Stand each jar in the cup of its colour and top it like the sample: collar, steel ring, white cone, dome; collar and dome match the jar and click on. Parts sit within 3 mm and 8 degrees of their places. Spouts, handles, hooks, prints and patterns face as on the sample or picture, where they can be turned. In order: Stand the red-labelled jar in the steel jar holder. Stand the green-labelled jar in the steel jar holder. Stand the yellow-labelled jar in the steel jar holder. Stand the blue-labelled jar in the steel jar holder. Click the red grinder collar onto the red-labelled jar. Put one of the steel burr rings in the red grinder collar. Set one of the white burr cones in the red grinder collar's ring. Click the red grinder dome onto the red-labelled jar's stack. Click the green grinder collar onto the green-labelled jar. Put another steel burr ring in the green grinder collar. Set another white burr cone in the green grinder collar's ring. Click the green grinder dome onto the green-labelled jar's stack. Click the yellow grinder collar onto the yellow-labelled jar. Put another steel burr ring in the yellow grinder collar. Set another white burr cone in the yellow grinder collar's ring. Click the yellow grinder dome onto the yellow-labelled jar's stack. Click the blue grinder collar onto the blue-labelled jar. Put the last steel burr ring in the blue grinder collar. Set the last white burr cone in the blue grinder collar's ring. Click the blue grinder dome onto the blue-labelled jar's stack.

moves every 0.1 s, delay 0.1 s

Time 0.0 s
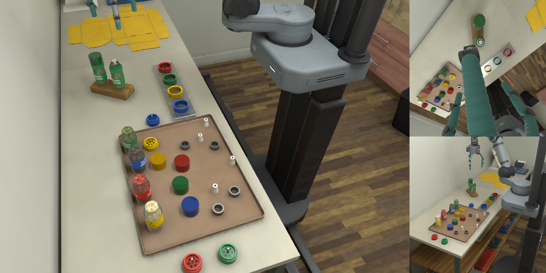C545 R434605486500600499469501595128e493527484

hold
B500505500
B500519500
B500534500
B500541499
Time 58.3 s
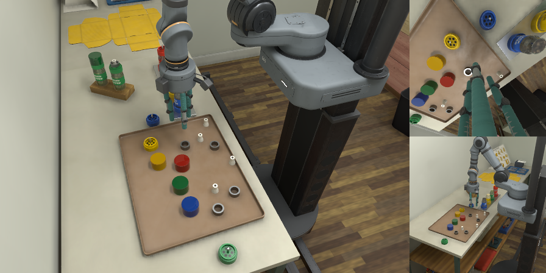C545 R485665434500600501469499595048e496534440

R502526485
R500520492
R500513497
Re512507514
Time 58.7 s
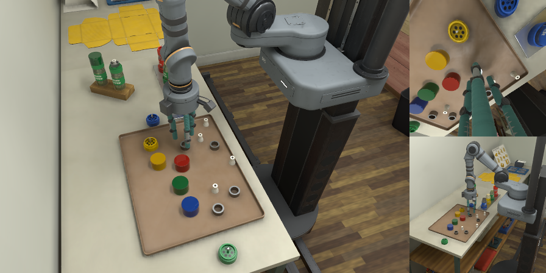C545 R487676427500600501469499595048e490544429

hold
hold
hold
hold
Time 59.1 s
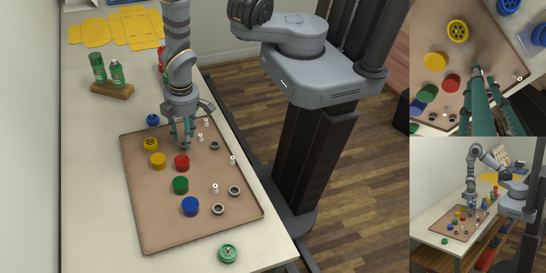C545 R487678427500600500469500595048e493546433

hold
hold
hold
hold
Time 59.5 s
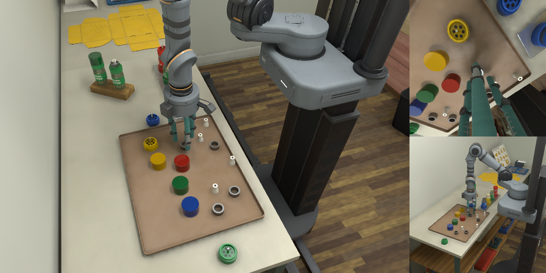C545 R487678427500600500469500595048e493545433

hold
R499500500
hold
hold
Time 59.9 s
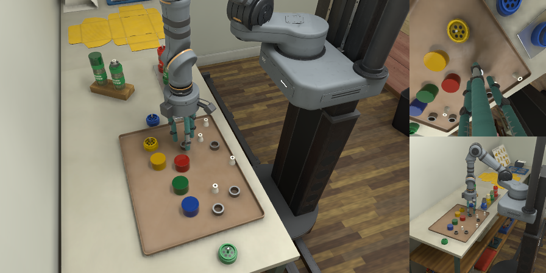C545 R487678427500600500469500595048e493546433

hold
R500504500500500500497
R500508500
R499510500
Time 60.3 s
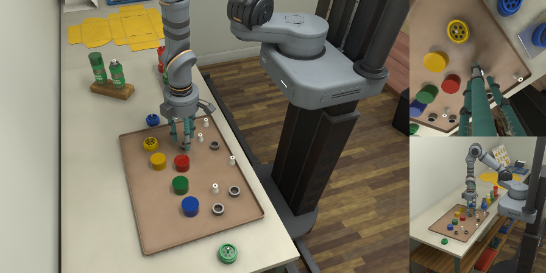C545 R486679427500600500469500595045e493546432

R499509500
R500505500
hold
hold
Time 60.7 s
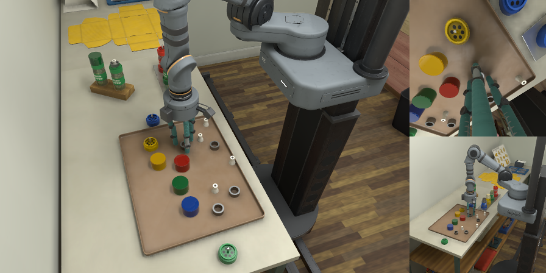C545 R486682427500600500469500595045e491549431

hold
R500500500500500500460
R500500500500500500460
R500500500500500500460
R500500500500500500460
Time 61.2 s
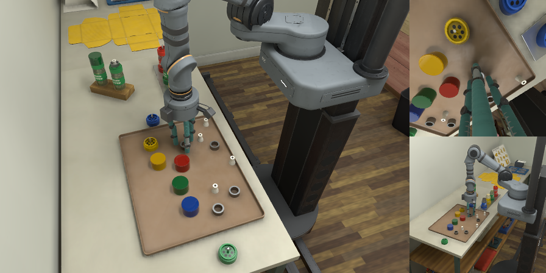C545 R486682427500600500469500595041e491549431

hold
hold
R500499500
R500492500
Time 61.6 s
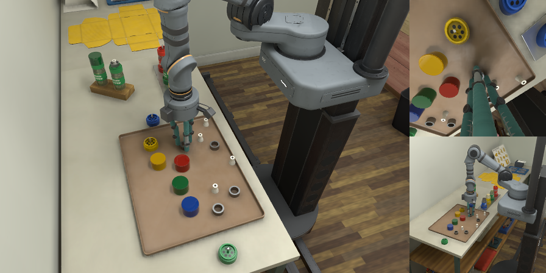C545 R486682427500600500469500595029e491549431

R499484501
R498473507
R497465514e519472532
R495463525
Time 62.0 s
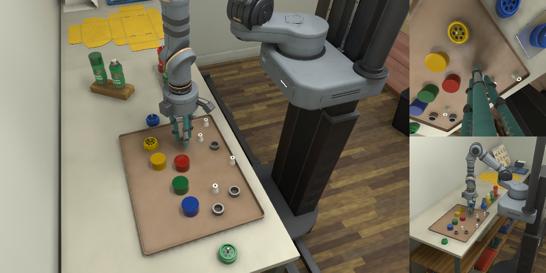C545 R486675428500600500469500595029e494543435

R493465536
R490471544
R488476548
R488481551
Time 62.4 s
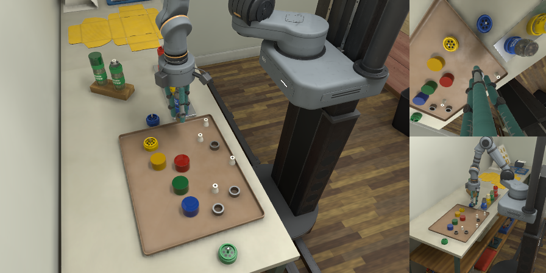C545 R483660441500600499469501595029e501532454

R488485552
R488487552
R488489552
R488490553
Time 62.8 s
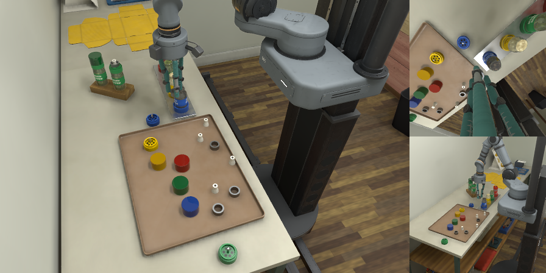C545 R478653463500600499469501595029e505528473

R488491553
R488490552
R488490552
R487491553
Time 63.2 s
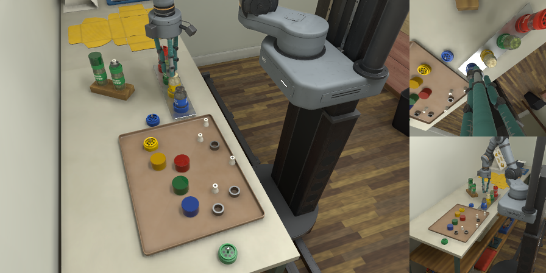C545 R472649486500600499469501595029e507527487

R487492553
R488493552
R488493552
R488495552
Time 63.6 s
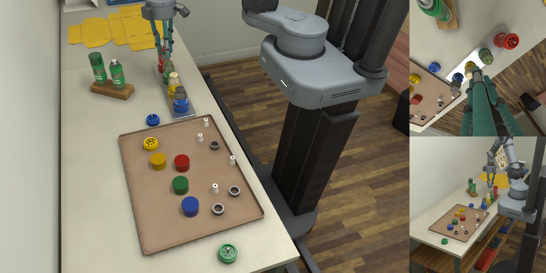C545 R466645512500600499469501595029e507531503

R488498552
R488504549
R490509542
R493512528
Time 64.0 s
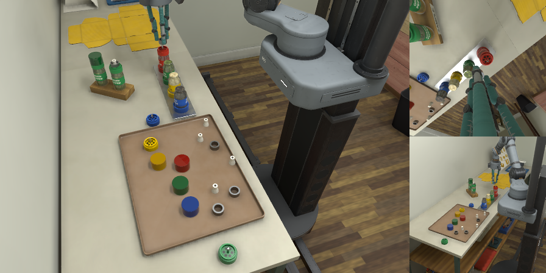C545 R461644531501600499469501595029e504535512

R496513514
R498508504
hold
hold
